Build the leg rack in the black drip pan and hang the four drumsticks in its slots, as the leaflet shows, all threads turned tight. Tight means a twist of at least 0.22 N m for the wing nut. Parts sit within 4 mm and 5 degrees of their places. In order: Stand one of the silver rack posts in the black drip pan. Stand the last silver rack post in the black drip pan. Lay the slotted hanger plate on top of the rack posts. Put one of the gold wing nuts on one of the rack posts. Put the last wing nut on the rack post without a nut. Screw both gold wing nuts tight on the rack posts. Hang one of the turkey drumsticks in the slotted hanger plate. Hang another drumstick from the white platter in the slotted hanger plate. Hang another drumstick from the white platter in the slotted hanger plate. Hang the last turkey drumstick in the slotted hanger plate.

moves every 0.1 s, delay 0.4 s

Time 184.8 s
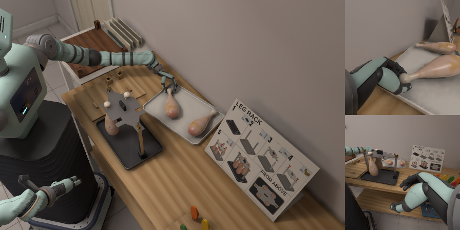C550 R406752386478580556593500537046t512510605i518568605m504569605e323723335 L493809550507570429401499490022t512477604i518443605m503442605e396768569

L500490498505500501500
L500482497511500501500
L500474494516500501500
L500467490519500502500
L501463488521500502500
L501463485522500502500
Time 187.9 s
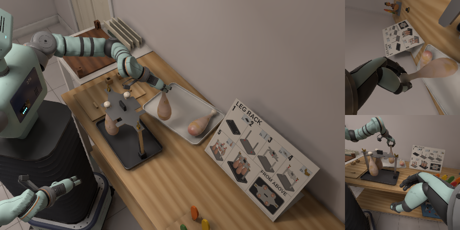C550 R406752386478580556593500537046t512510605i518568605m504569605e323723335 L484751494539580546424500565021t514477604i518443605m503444605e426740555

L482503486500507501500
L486504490
L491503495
L494500498
hold
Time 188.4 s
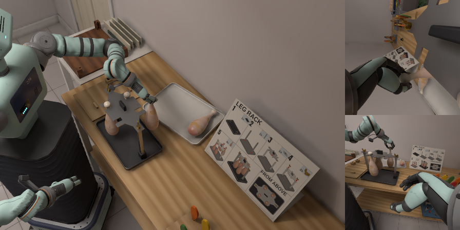C550 R406752386478580556593500537046t512510605i518568605m504569605e323723335 L473753483550580534443500582021t513477604i518444605m503443605e425743555

L498498500
hold
hold
hold
hold
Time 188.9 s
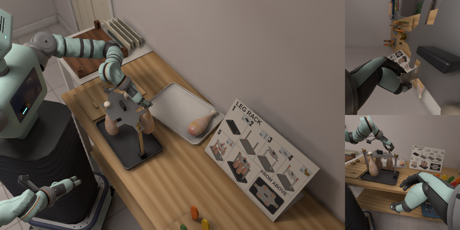C550 R406752386478580556593500537046t512510605i518568605m504569605e323723335 L470754481550580534444500583021t513477604i518444605m503444605e425744554

hold
L498497502t500479493m501508497
hold
L498498501
hold
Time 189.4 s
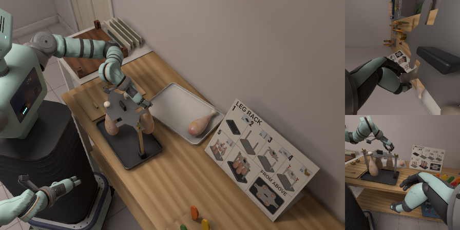C550 R406752386478580556593500537046t512510605i518568605m504569605e323723335 L470754481550580534444500583021t513477604i518444605m503444605e425744554

hold
L497499500
L495500498
L492500496
L490500495
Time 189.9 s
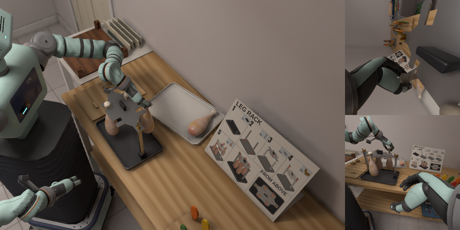C550 R406752386478580556593500537046t512510605i518568605m504569605e323723335 L470754481550580534444500583021t513477604i518444605m504443605e425744554

L490500495
L489499494
L489499494
L490499495
L492499496
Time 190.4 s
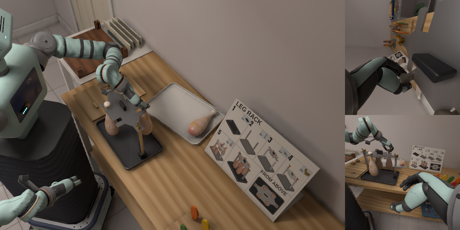C550 R406752386478580556593500537046t512510605i518568605m504569605e323723335 L466756479550580534444500583021t512477604i518444605m504444605e425745552

L495500498
hold
L498500501
hold
hold
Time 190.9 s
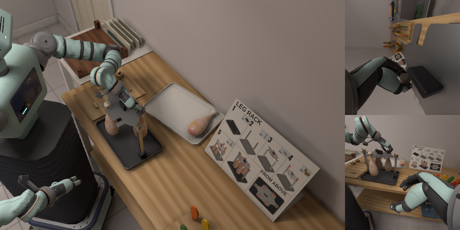C550 R406752386478580556593500537046t512510605i518568605m504569605e323723335 L462756476550580534444500583021t512477604i518444605m504444605e426746549

L499498501
L499498501500500500500
hold
hold
hold
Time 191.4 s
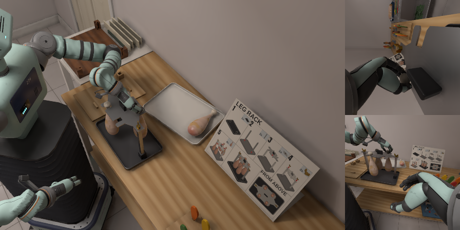C550 R406752386478580556593500537046t512510605i518568605m504569605e323723335 L462756475550580533444500583021t512477604i518444605m504444605e426746549

hold
hold
L499498501
Lt500485495i499510496m500505498
Lt500496499i500503499m500502499
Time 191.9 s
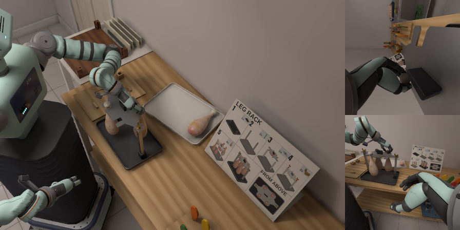C550 R406752386478580556593500537046t512510605i518568605m504569605e323723335 L462756475550580534444500583021t512477604i518444605m504444605e426746549

Lt500501500i500499500m500499500
Lt500501500i500499500m500499500
Lt500501500i500498500m500498500
Lt500501500i500498500m500497500
Lt500506500i500495500m500493500
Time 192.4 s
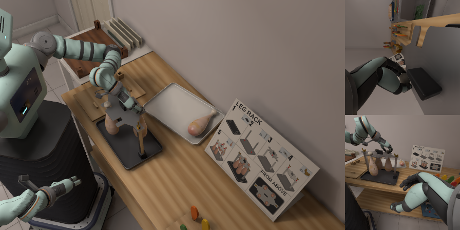C550 R406752386478580556593500537046t512510605i518568605m504569605e323723335 L462756476550580534444500583022t512478604i518443605m503443605e426746549

Lt500512500i500489500m500490501
Lt500510500i500491500
Lt500505500i500495500
hold
hold
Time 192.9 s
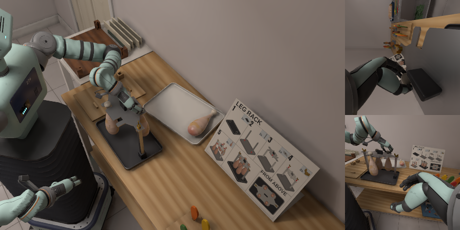C550 R406752386478580556593500537046t512510605i518568605m504569605e323723335 L462756475550580534444500583032t512483604i518438605m503438605e426746549

hold
L498495501
L497490500500501500500
L495483498
L493474497
L493465497
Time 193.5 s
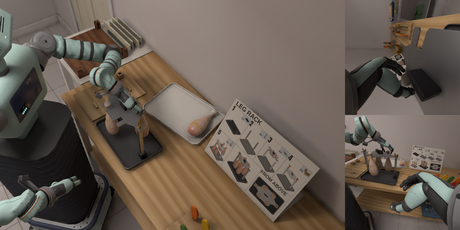C550 R406752386478580556593500537046t512510605i518568605m504569605e323723335 L462756475550580534444500583046t512490605i518431605m503431606e426746549

L494457497
L496448499
L498441501
L499439501e508449492
L499438501e505452492
